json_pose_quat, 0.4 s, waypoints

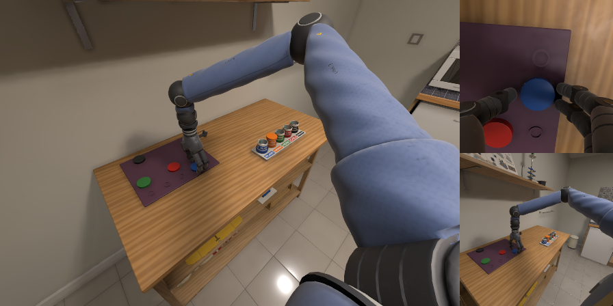R 772 -144 30, -2 -1 -100, -95 -30 2, 64, tips 0 -44 176, 15 43 178, -15 43 178. Base. Head -24 40. Camera 134 -40 626, 70 -31 -64, -41 -91 0
{"arm": {"position": [0.772, -0.144, 0.030], "rotation": [0.009, 0.806, -0.591, -0.003], "gripper": 0.064, "thumb": [0.000, -0.044, 0.176], "index": [0.015, 0.043, 0.178], "middle": [-0.015, 0.043, 0.178]}, "base": [0.000, 0.000, 0.000], "head": [-0.422, 0.695]}

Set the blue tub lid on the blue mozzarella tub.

{"arm": {"position": [0.771, -0.144, 0.029], "rotation": [0.010, 0.806, -0.591, -0.004], "gripper": 0.041, "thumb": [0.000, -0.032, 0.176], "index": [0.015, 0.030, 0.178], "middle": [-0.015, 0.031, 0.178]}}
